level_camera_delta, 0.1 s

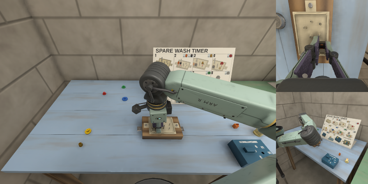R 83 416 264, 15 99 3, -1 3 -100, 13. Base. Camera 477, 0 65 76, 100 0 0

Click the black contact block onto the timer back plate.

R499499500500500500510 B500500500
